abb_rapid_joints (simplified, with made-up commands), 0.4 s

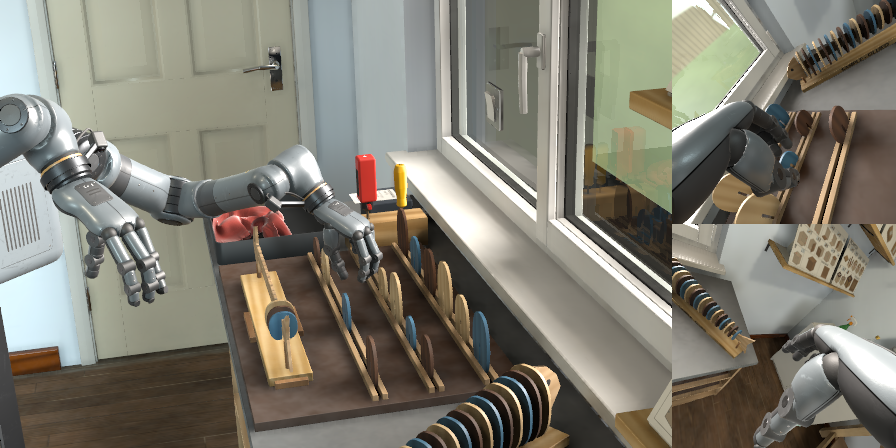R joints 80 61 -42 90 -111 92 -139, 605 -134 1209, 0 0 -100, 100 0 0, 96, tips 17 -13 122, 29 106 123, 6 107 125, -18 107 121. L joints -8 55 14 120 45 -69 22, 522 461 981, 12 1 -99, -99 -12 -12, 26, tips 16 -26 124, 25 -68 125, 6 -68 124, -13 -40 67. Torso joints 662. Base. Camera 1607 -946 1727, -58 73 -34, 79 61 -5
T_ROB_R: MoveAbsJ [80.0,61.0,-41.9,90.2,-111.1,91.9,-139.0], v10, fine, tool0;
T_ROB_R: g_MoveTo 96.0;
T_ROB_R: Set_thumb [16.8,-12.7,121.9];
T_ROB_R: Set_index [29.1,106.0,123.5];
T_ROB_R: Set_middle [5.6,107.0,124.6];
T_ROB_R: Set_ring [-18.0,106.8,121.1];
T_ROB_L: MoveAbsJ [-8.3,54.9,14.4,119.6,45.1,-68.9,21.9], v10, fine, tool0;
T_ROB_L: g_MoveTo 26.2;
T_ROB_L: Set_thumb [16.4,-25.6,123.8];
T_ROB_L: Set_index [25.5,-68.2,124.5];
T_ROB_L: Set_middle [5.6,-68.3,124.1];
T_ROB_L: Set_ring [-13.1,-40.2,66.5];
Set_torso [662.2];
Set_base [0.0,0.0,0.0];

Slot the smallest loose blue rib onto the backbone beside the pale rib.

T_ROB_R: MoveAbsJ [80.0,61.0,-42.0,90.2,-111.0,91.9,-139.0], v10, fine, tool0;
T_ROB_L: MoveAbsJ [5.7,51.1,-0.1,103.7,21.5,-73.2,46.1], v200, fine, tool0;
T_ROB_L: g_MoveTo 26.7;
T_ROB_L: Set_index [25.7,-67.7,124.5];
T_ROB_L: Set_ring [-13.2,-40.2,66.6];
